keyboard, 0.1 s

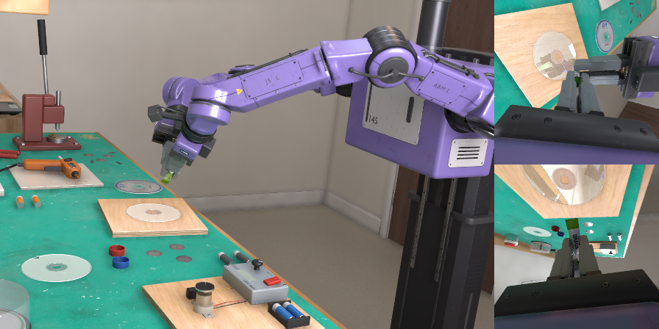R -128 388 1421, -1 70 -72, 94 24 22, 14. L -114 362 1387, -32 72 61, 24 -56 79, 9. Camera 503, 2 24 97, 100 -10 0

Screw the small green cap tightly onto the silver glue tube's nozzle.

R> x4 L> a1 f2 w2 x3
